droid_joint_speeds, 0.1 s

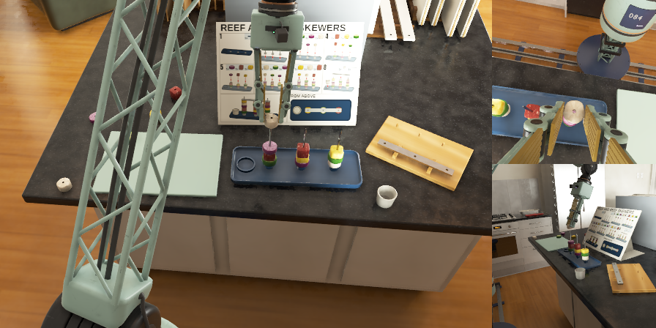R joints 17 35 97 -7 71 -16, 645 -235 207, -41 0 -91, -3 100 2, 34. Torso joints 163. Camera -220 -251 1018, 65 6 -76, 9 -100 -1

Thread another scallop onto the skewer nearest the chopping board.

[0.00, 0.00, 0.00, 0.00, 0.00, 0.00, 0.83, 0.000]
